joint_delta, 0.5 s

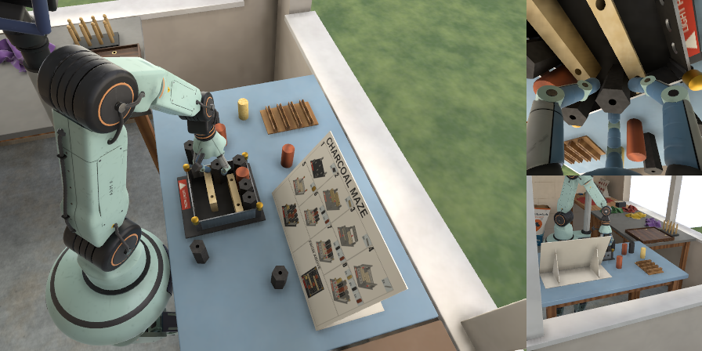R joints -47 6 131 -23 37 -56, 245 234 83, 10 -6 -99, -51 86 -10, 43, tips 0 -30 146, 26 14 146, -26 14 146. Torso joints 238. Base. Camera 231 -367 932, 14 53 -84, 97 -24 1

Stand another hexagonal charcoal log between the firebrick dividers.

R486459474538566484513t500494501i506503501m494503501
